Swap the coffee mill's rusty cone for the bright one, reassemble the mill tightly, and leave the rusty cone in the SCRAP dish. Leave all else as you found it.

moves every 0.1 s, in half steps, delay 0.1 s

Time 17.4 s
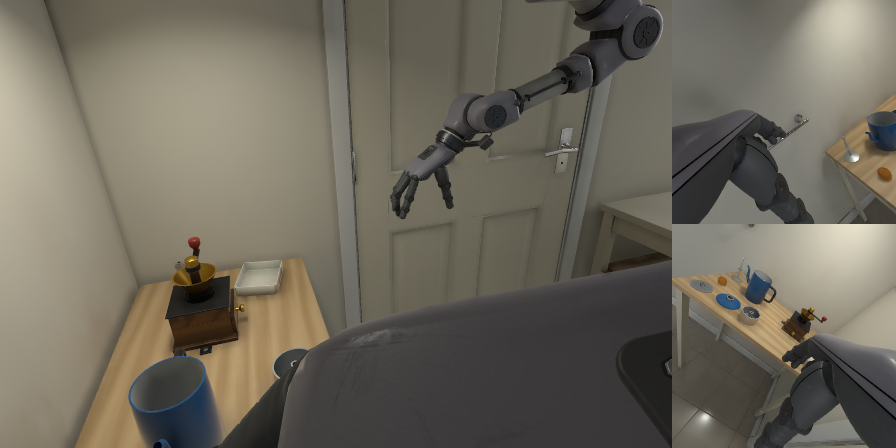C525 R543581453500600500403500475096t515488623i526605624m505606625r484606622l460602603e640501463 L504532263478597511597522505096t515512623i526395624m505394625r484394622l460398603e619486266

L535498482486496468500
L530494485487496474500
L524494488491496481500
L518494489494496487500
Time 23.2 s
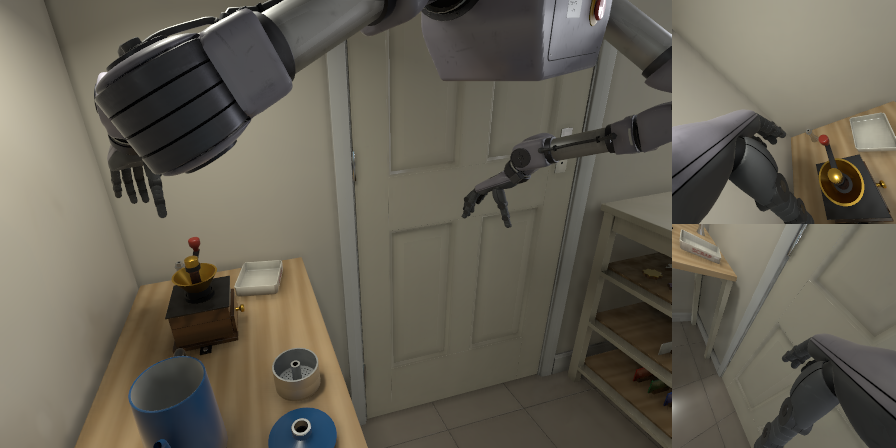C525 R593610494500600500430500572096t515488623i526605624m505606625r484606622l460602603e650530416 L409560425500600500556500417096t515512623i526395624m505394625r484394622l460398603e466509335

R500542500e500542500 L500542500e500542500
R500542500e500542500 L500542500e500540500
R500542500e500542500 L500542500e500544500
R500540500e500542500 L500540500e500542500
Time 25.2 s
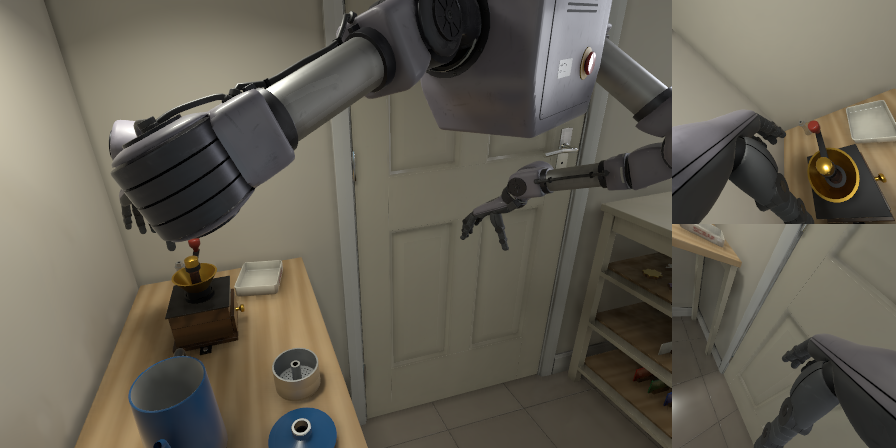C525 R593625494500600500430500572096t515488623i526605624m505606625r484606622l460602603e650545415 L409575425500600500556500417096t515512623i526395624m505394625r484394622l460398603e465521334

E650500
E629500
E599500
E564500
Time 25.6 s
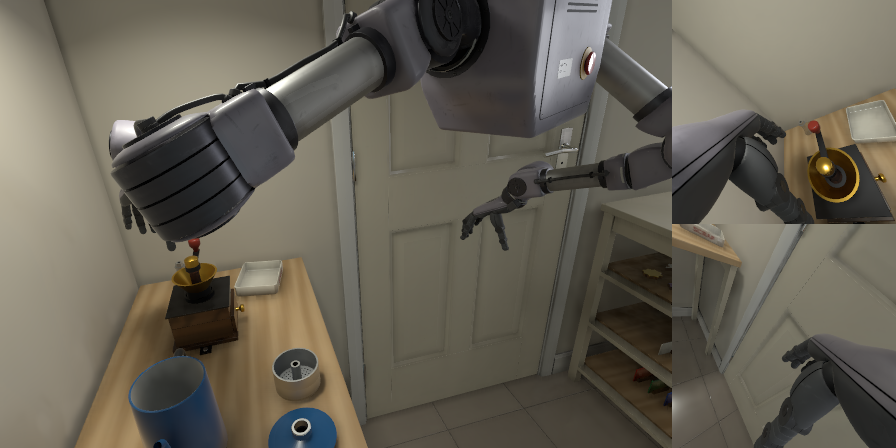C525 R593625494500600500430500572096t515488623i526605624m505606625r484606622l460602603e650545415 L409575425500600500556500417096t515512623i526395624m505394625r484394622l460398603e465521334

hold
hold
hold
hold
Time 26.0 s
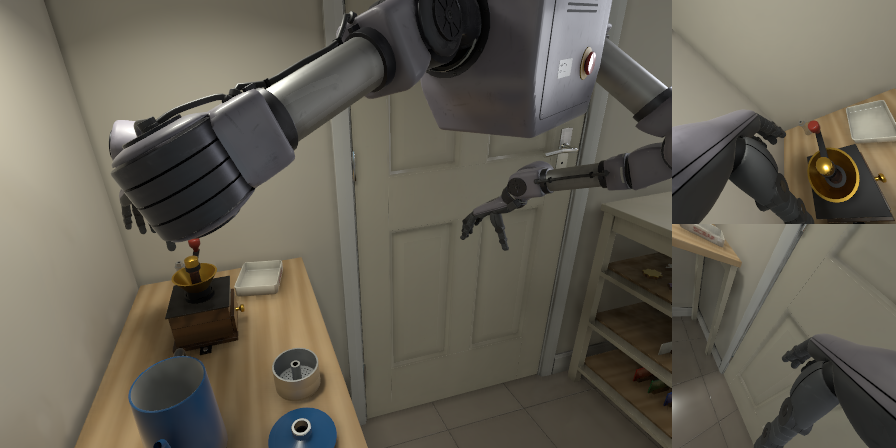C525 R593625494500600500430500572096t515488623i526605624m505606625r484606622l460602603e650545415 L409575425500600500556500417096t515512623i526395624m505394625r484394622l460398603e465521334

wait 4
Lr501513501l501503502
Lr503539494l505524506
Lr505560468l511555493
Lr503550451l512559464
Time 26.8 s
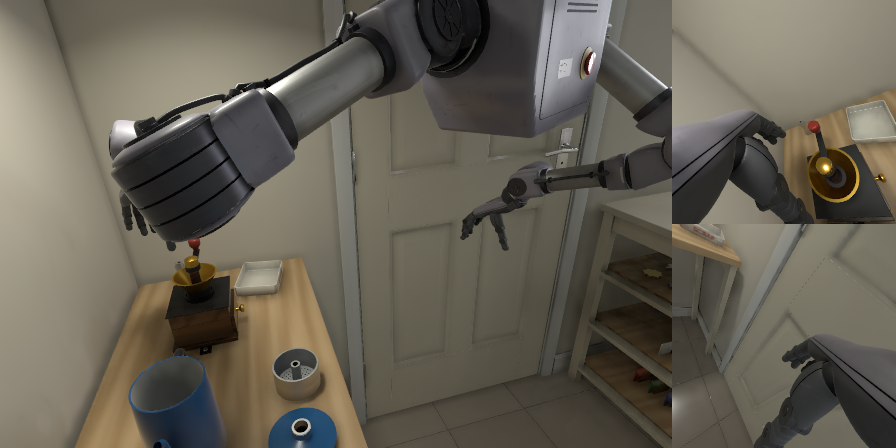C525 R593625494500600500430500572096t515488623i526605624m505606625r484606622l460602603e650545415 L409575425500600500556500417096t515512623i526395624m505394625r487423619l464415609e465521334

Lr501523454l506535452
hold
Ll500500489
Lt500499500i500501500m500501500l500499496
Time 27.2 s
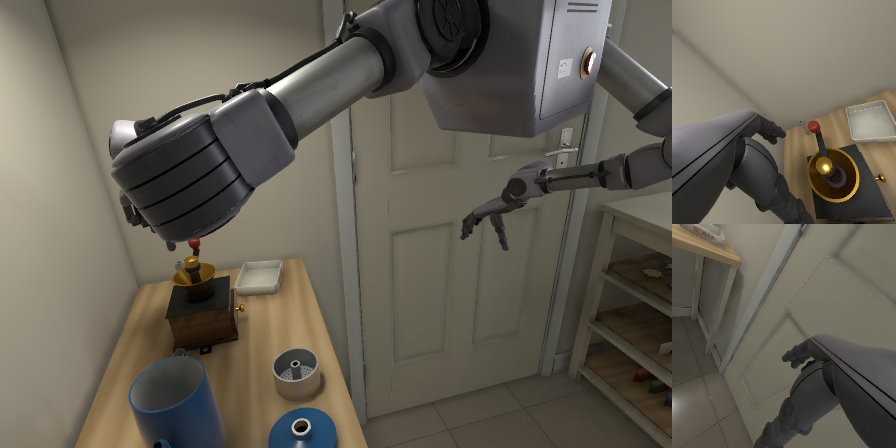C525 R593625494500600500430500572096t515488623i526605624m505606625r484606622l460602603e650545415 L409575425500600500556500417096t515512623i526395624m505394625r489460568l473463562e465521334

L505500505500516500500t500496501i500504501m500504500r500500499
L513502510500538500500t500493501i499507501m500508500
L518504513500560500500t500491501i499509501m500510500
L518506515498574500500t500490500i499510500m500510500
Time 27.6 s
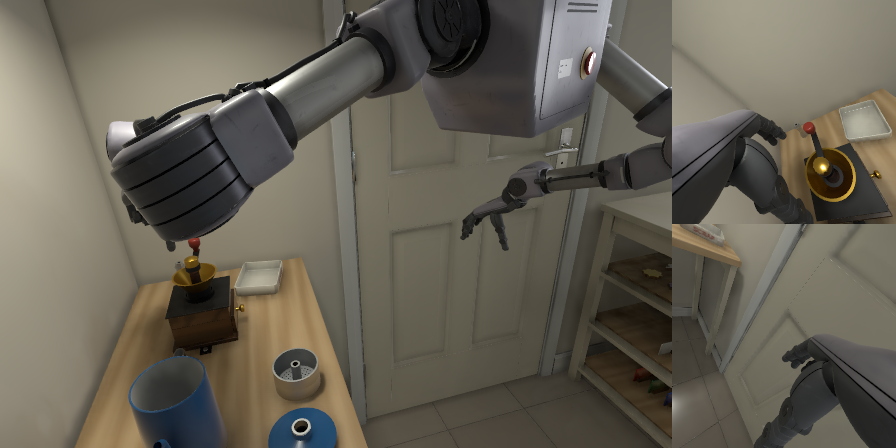C525 R593625494500600500430500572096t515488623i526605624m505606625r484606622l460602603e650545415 L410575426500600500540500409091t515507624i525401626m505400625r489460566l473462559e464523336

L518508515498582498500t500490500i499510500m500510500
L520510517500586498500t500498500i500499500m500501500
L516512513500586498500t500482500i500507500m500509499r500500498l500500499
L515516510500584500500t500496500i500502500m500502500r500500499l500501500
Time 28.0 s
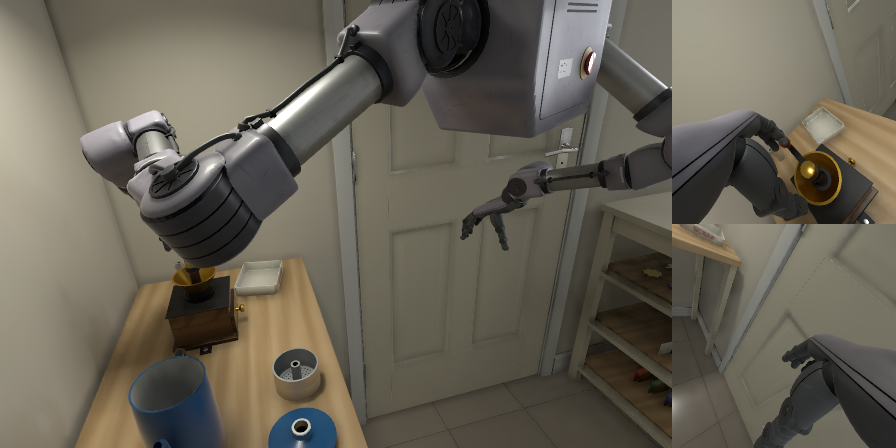C525 R593625494500600500430500572096t515488623i526605624m505606625r484606622l460602603e650545415 L414577429500600500484500401074t515497624i525408626m505409625r489460566l473462559e463539350

L511520510500576500500t500498499m500504500r500500501
L507522505498560500500t500504500i500501500r500500501l500500501
L502516500498536500500
Lm500501500
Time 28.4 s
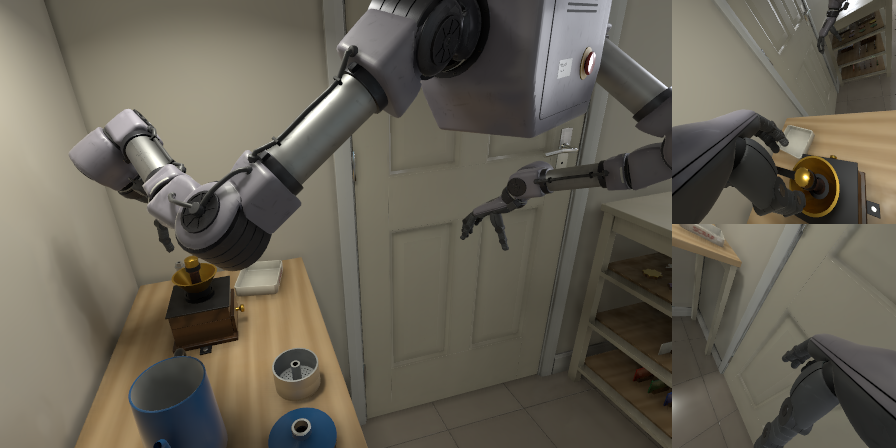C525 R593625494500600500430500572096t515488623i526605624m505606625r484606622l460602603e650545415 L416581431500600501439501421064t515492624i524413626m505413625r489460566l473463560e461547366

hold
L500500498498500500500
L500500500
hold
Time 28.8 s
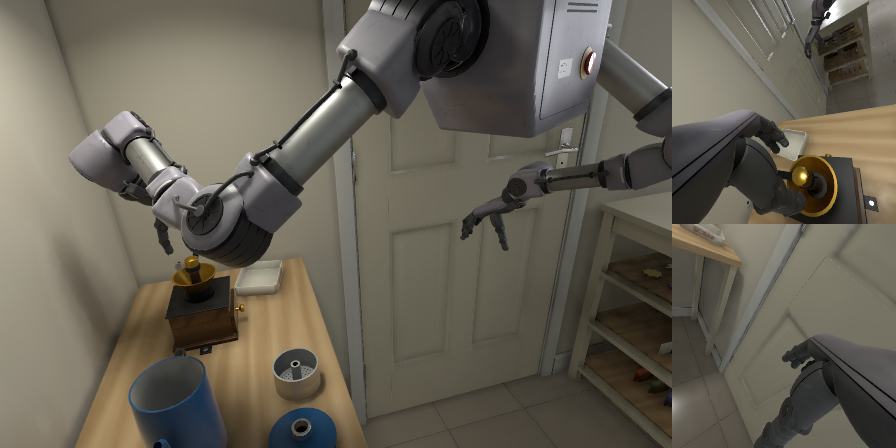C525 R593625494500600500430500572096t515488623i526605624m505606625r484606622l460602603e650545415 L416582431500600500437500423064t515492625i524414626m505414625r489460566l473463560e461548367

hold
hold
hold
L498526500t500498500i500501500m500502500
L498548500t500496500i500503500m500505500
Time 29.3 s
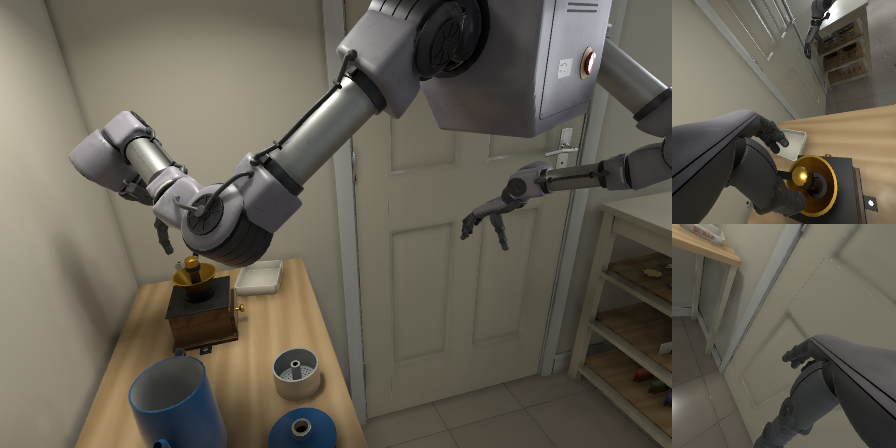C525 R593625494500600500430500572096t515488623i526605624m505606625r484606622l460602603e650545415 L416583431500600500437500423063t515492625i524414626m505414625r489460566l473463560e462548367

L500556500500498500500i500503500m500505500
L500542500t500496500i500503500m500505500
L500524500t500496500i500504500m500505500
L500508500t500496500i500504500m500505500
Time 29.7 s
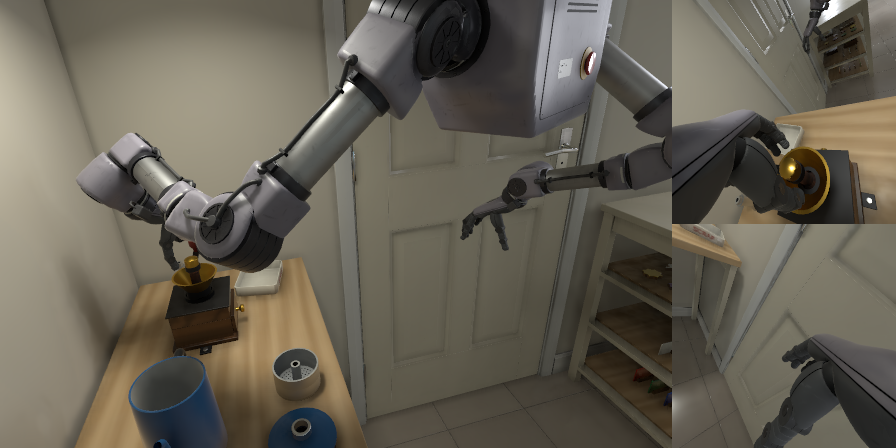C525 R593625494500600500430500572096t515488623i526605624m505606625r484606622l460602603e650545415 L416592431500600500437500422053t515487625i524418626m505421625r489460566l473463560e464552369

Lt500496500i500504500m500505500
Lt500496500i500505500m500505500
L500500500t500496500i499505500m500505500
Lt500496500i499506500m500505500
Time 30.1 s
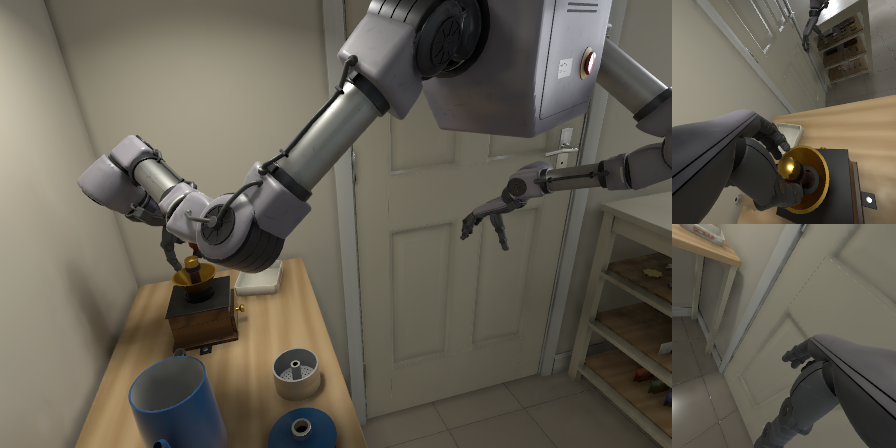C525 R593625494500600500430500572096t515488623i526605624m505606625r484606622l460602603e650545415 L416592431500600500437500422042t515482625i523424626m505427625r489460566l473463560e464552369

Lt500496500i499506500m500505500
Lt500495500i499507500m500505500
Lt500495500i499507500m500505500
Lt500495500i499507500m500505500
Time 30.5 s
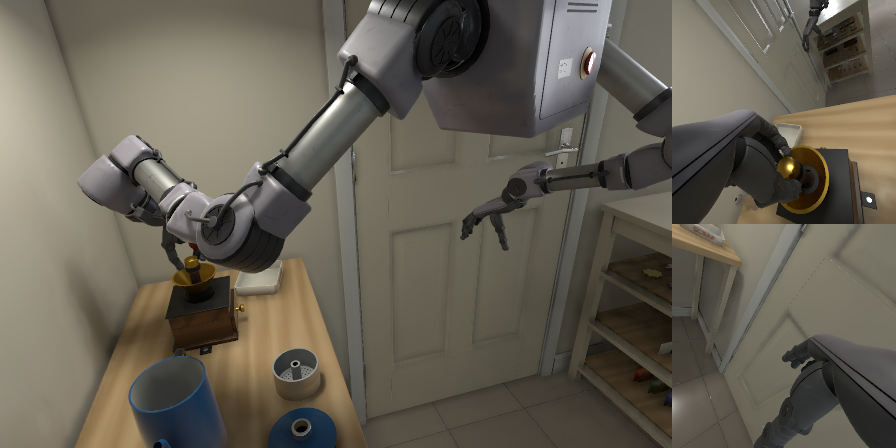C525 R593625494500600500430500572096t515488623i526605624m505606625r484606622l460602603e650545415 L416592431500600500437500422029t515477625i522432626m505434625r489460566l473463560e464552369

Lt500495500i499507500m500505500
Lt500495500m500501500
Lt500499500i500504499m500501500
Lt501485496i499510497m500507497r500500499l500500499
Lt502473490i499516494m500514494r500500497l500500497
Lt502473490i499516494
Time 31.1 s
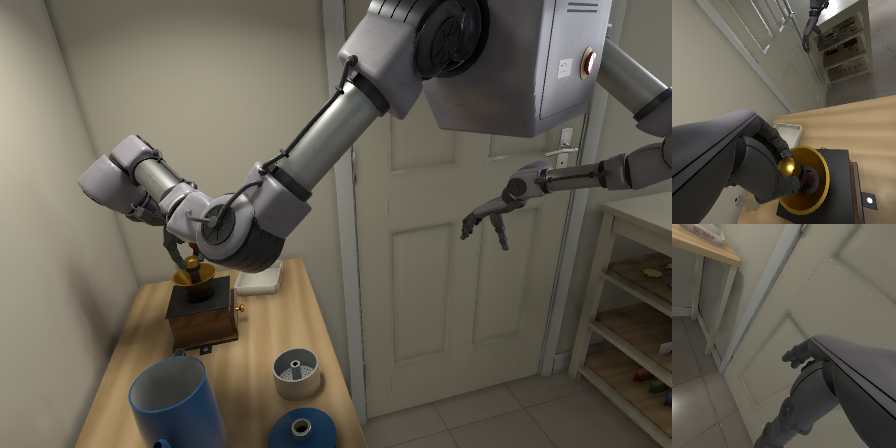C525 R593625494500600500430500572096t515488623i526605624m505606625r484606622l460602603e650545415 L416592431500600500437500422021t515472625i522437626m505437625r489460565l473462559e464552369

Lt502473490i499517494m500514494r500500497l500500497
Lt503473490i499518494r500500497l500500498
L498498500t503472490l500500498
L496496497t503470488i498519493m500515493r500500497l500500498
Lt503469488l500500498
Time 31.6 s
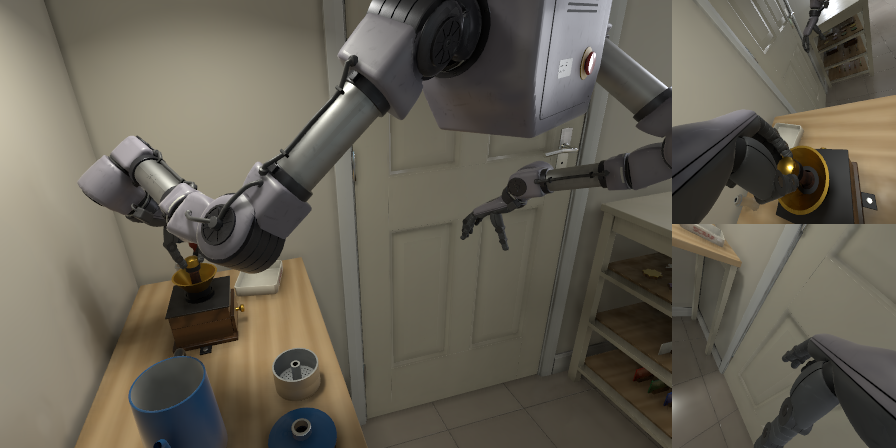C525 R593625494500600500430500572096t515488623i526605624m505606625r484606622l460602603e650545415 L416592431500600500438500422019t515472624i522437626m505438625r489460561l473462555e464552369

Lt504466486i498521492m500517492r500499497l500499498
Lt504464484i498523491m500519491l500499498
Lr500499498
L498498500500488502500r500499498l500499499
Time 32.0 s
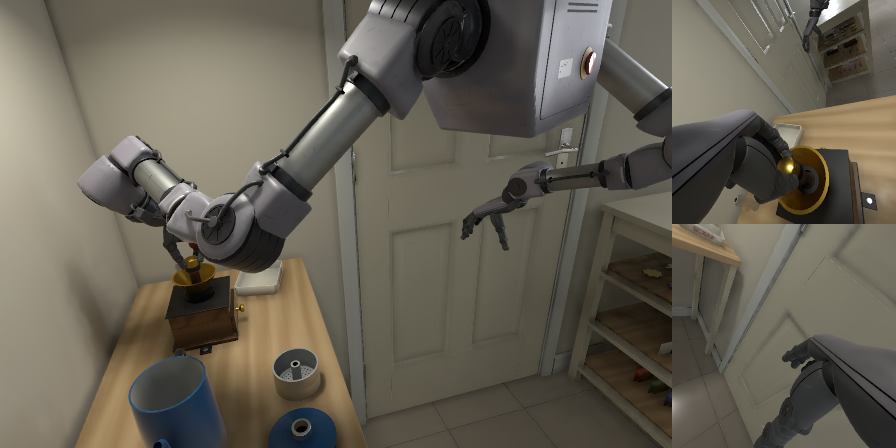C525 R593625494500600500430500572096t515488623i526605624m505606625r484606622l460602603e650545415 L416592431500600500438500422019t515471624i522437626m505438625r488459557l473462552e464552369

L498498500500464502500r500499499l500499499
L496498497500444502500
L496498499500436500500
L494498499500424502500t509464484r500499500l500499499
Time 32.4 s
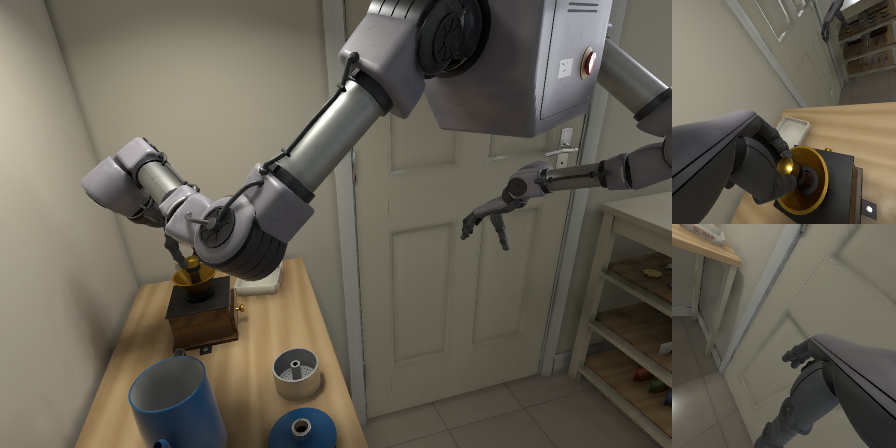C525 R594625494500600500430500572096t515488623i526605624m505606625r484606622l460602603e650545415 L416592431500600500461500408018t510471624i522438626m505437625r488458556l472461551e467550358

L492498499500404502500
L492498497500388502500t513463484i498520492
L494498497500384502500
L498498498500384502500i498523491
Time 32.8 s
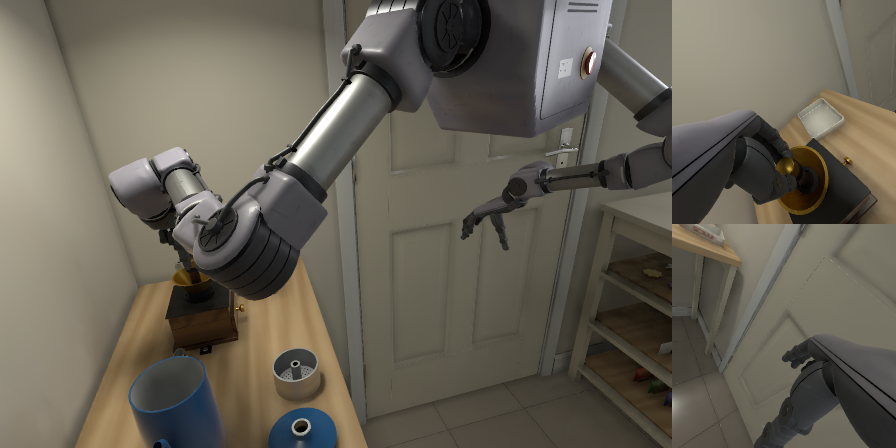C525 R593625495500600500430500572096t515488623i526605624m505606625r484606622l460602603e650545415 L416592431501600499526499404019t515471624i522437626m505438625r488457556l472460551e475549346

L498498500500382502500
L498498498500382502500t504464483
L500498498500382502500
L500498500500384502500
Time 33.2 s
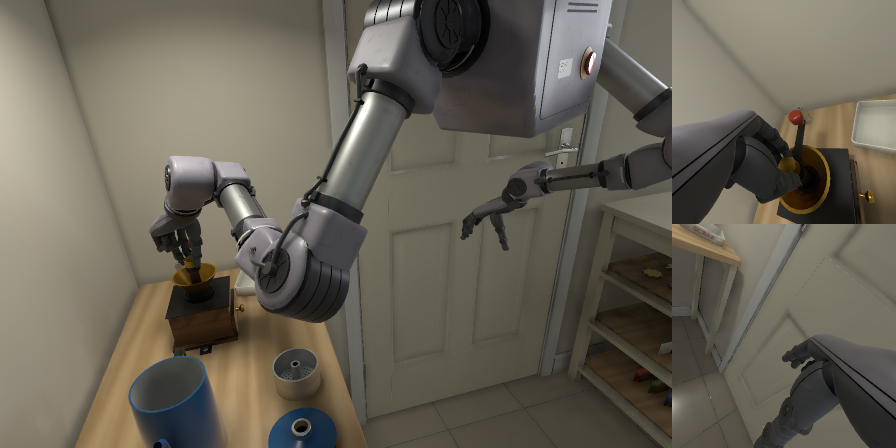C525 R593625494500600500430500572096t515488623i526605624m505606625r484606622l460602603e650545415 L416592431501600501588500453019t518471624i522437626m505439625r488457556l472460551e491569364

L500498500498382502500
L500498500498384500500
L500498500498386500500t502463484m500516492
L500498500498408500500t501480494i499512496m500508496
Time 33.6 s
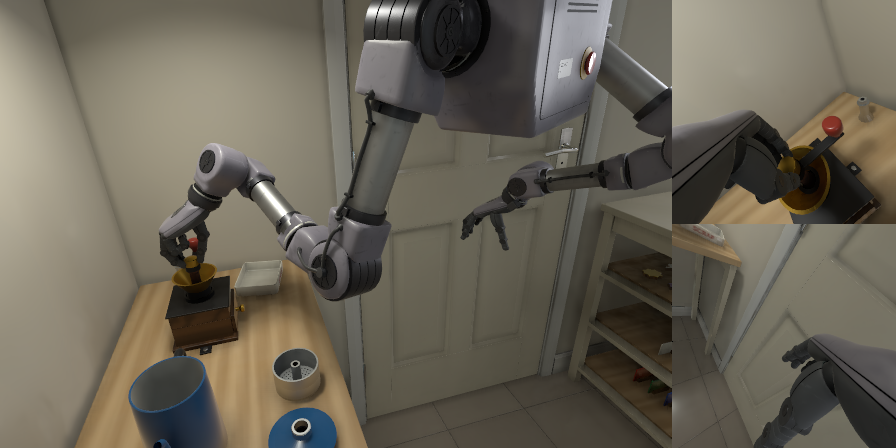C525 R593625495500600500430500572096t515488623i526605624m505606625r484606622l460602603e650545415 L416592430500600501594500533019t517472624i522437626m505439625r488457556l472460551e498576394

L500498500498450500500t501500500i500499500m500501500
L500498500m500500499
Lt502500500i500499500m500499500
Li500499500
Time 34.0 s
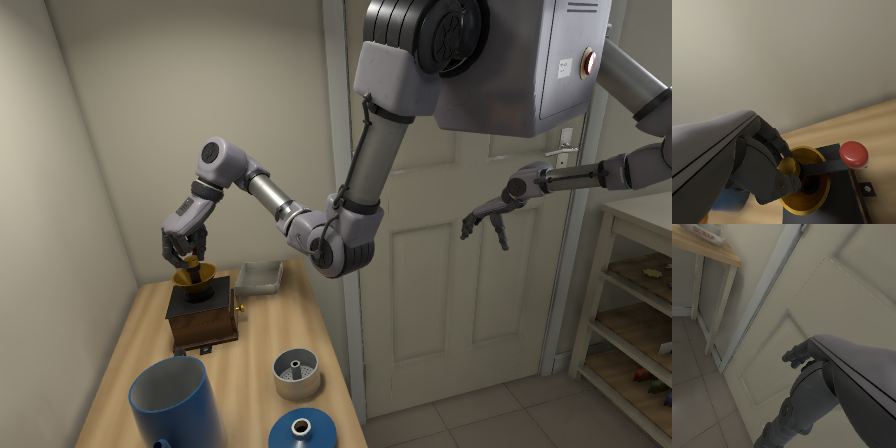C525 R593625494500600500430500572096t515488623i526605624m505606625r484606622l460602603e650545415 L416592430500600500579500561023t517474625i522436626m505438625r488457556l472460551e496575401

Lt500500499m500499500
Lt500504499i500495499m500495499
Lt499507499i501492499m500491499r500502504l500501504
Lt498505500i501494499r500503506
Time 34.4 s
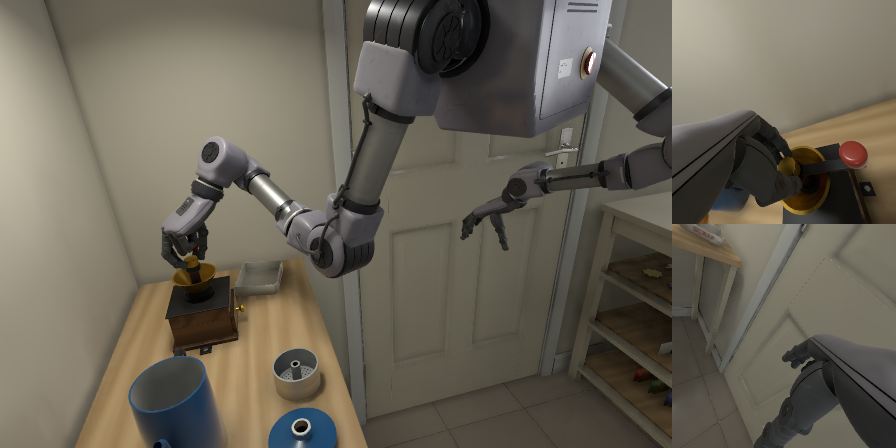C525 R593625494500600500430500572096t515488623i526605624m505606625r484606622l460602603e650545415 L416592431500600500579500561031t517478624i522431626m505432625r488458557l472460551e496575401

Lt498500501i500498500m500497501r500503507l500501504
L502502500t498498500r500501505l500501504
Lm500501500r500500504l500501504
Lt500499500l500501504
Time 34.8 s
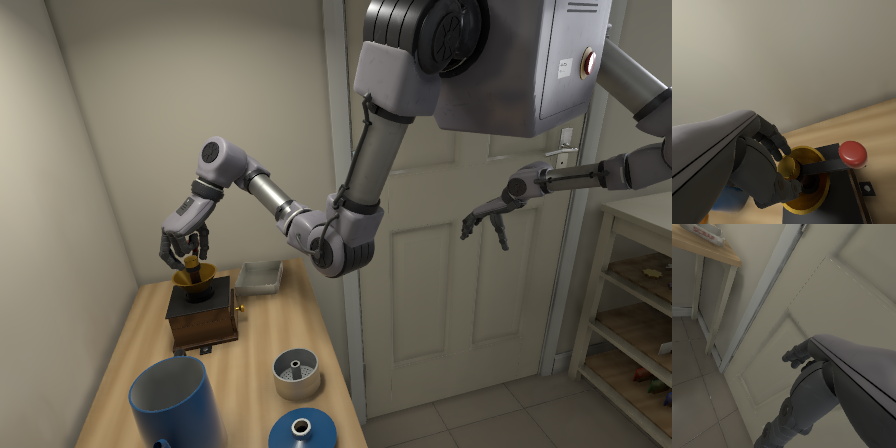C525 R593625494500600500430500572096t515488623i526605624m505606625r484606622l460602603e650545415 L416592431500600500579500561034t515478624i523429626m505429626r489460565l473462557e496575401

hold
L500500500500506500500
L500500500500540500500
L498500498500576500500
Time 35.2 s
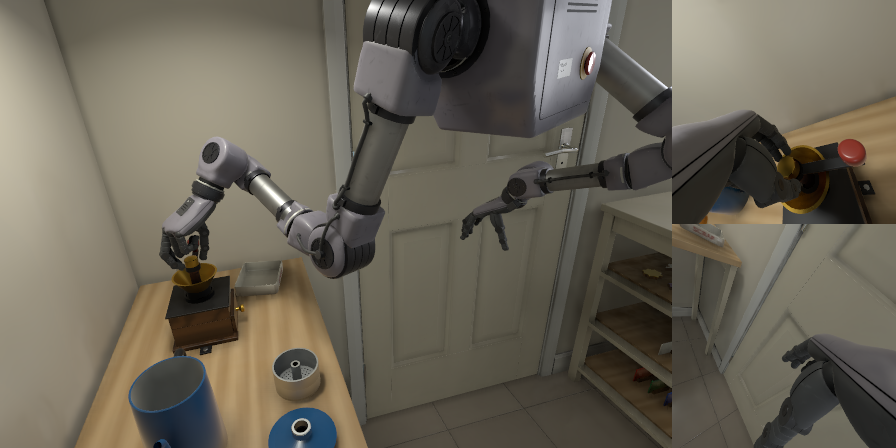C525 R593625495500600500430500572096t515488623i526605624m505606625r484606622l460602603e650545415 L416592431500600500586500552034t515478624i523429626m505429625r489460566l473462560e497576398

L501500496500596500500
L500498498500602500500
L500498502502604500500
L498498502502606500500
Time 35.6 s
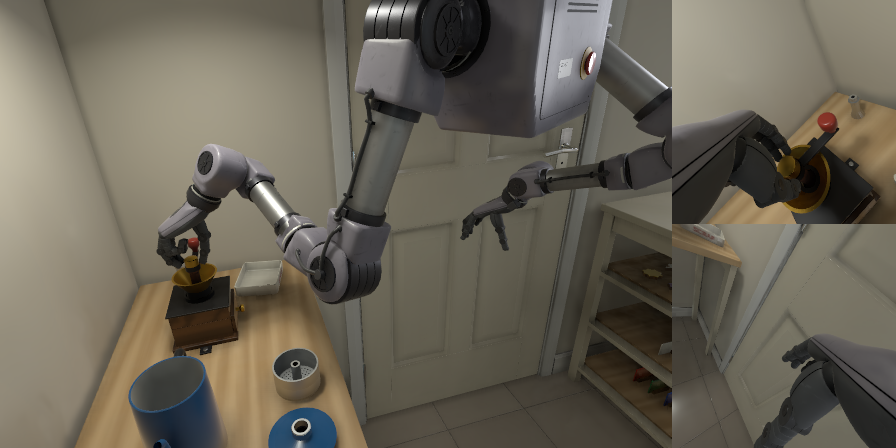C525 R593625495500600500430500572096t515488623i526605624m505606625r484606622l460602603e650545416 L416592431500600499599500485034t515478625i523429626m505429625r489460566l473462560e495574375

L500500500502604500500
L500500500502602498500
L502500500502602498500
L500498500502604498500
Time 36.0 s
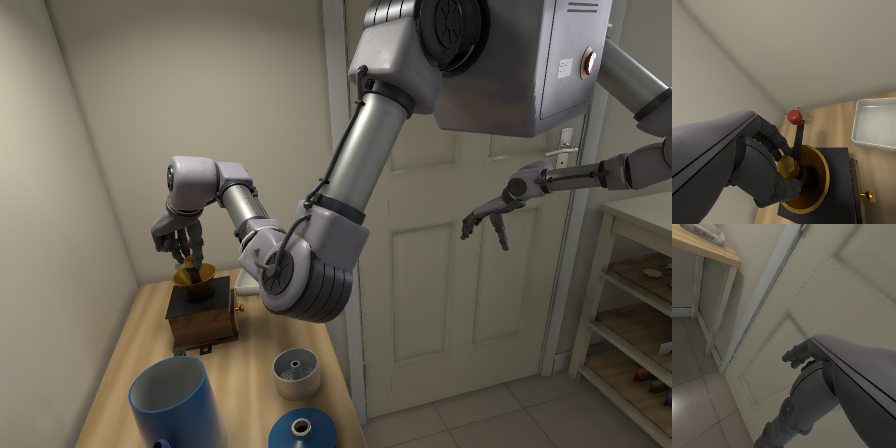C525 R593625494500600500430500572096t515488623i526605624m505606625r484606622l460602603e651545416 L416593431500600499564499423034t515478625i523429626m505429625r489460566l473462560e482557350

L498498498500602498500
L498498500500602498500
L498498502502602498500
L500496502502604498500t500498500i500503500m500501500
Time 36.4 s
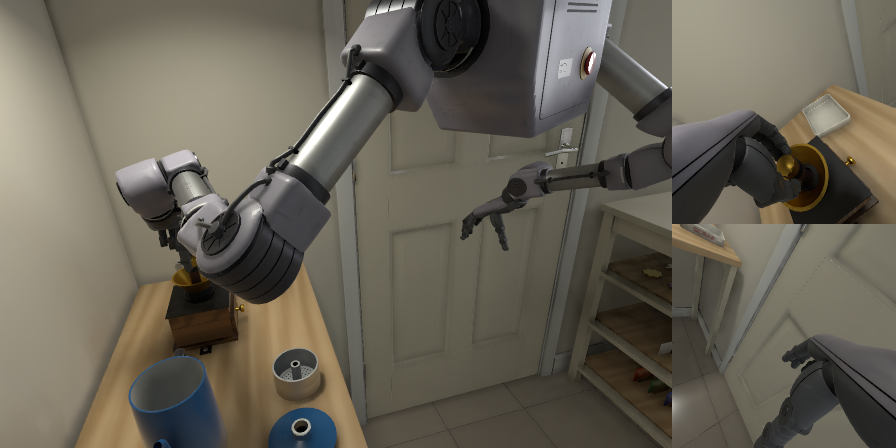C525 R593625494500600500430500572096t515488623i526605624m505606625r484606622l460602603e650545415 L416593430499600499497499400034t515478625i523429626m505429625r489460566l473462560e470548350

L500496500500604498500t500495500i499506500m500504500
L500498502500596498500i499506500m500504500
L502498502501564496500t500495500i499506500m500504500
L500496502t500495500i500501499m500504500
